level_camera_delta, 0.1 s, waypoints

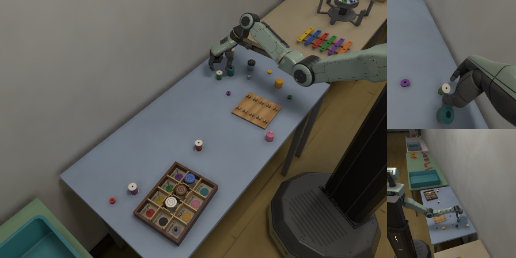R 95 955 1175, 0 100 0, -100 0 -1, 29, tips 20 23 149, 20 90 150, 8 52 89, -13 48 80. Base. Camera 1025, -3 77 64, 100 4 0

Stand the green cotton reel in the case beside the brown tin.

R500510500500499500494t500505500i500495500m500501500r500500499 B500500500
